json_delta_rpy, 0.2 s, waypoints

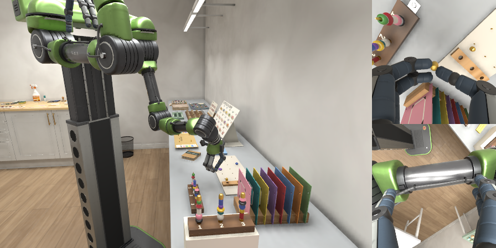R 267 -211 1560, 0 0 -100, 100 0 0, 126, tips 0 -75 146, 12 74 147, -12 74 147. L 553 179 969, 0 0 -100, 19 98 0, 4, tips 0 11 130, 12 -11 132, -12 -8 130. Base. Camera 983 -590 1437, -59 76 -27, 79 61 -1

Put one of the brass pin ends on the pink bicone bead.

{"right": {"position": {"x": 0.1, "y": 0.0, "z": 0.0}}, "left": {"position": {"x": 4.2, "y": -59.6, "z": 7.3}, "rotation": {"roll": 0.0, "pitch": 0.1, "yaw": -12.5}, "grip": 0.01, "thumb": {"thumb_x": 0.0, "thumb_y": -0.5, "thumb_z": -1.0}, "index": {"index_x": 0.0, "index_y": 2.3, "index_z": -1.1}, "middle": {"middle_x": 0.0, "middle_y": -0.1, "middle_z": -0.1}}, "base": {"forward": 0.0, "left": -0.3, "turn_left": 0.0}}
